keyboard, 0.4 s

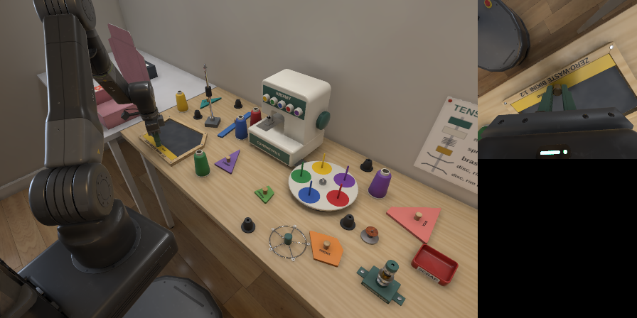R -369 674 899, 0 100 0, -32 0 95, 17. Base. Camera 709, -3 66 75, 100 5 0

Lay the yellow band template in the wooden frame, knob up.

> d1 w1 z19
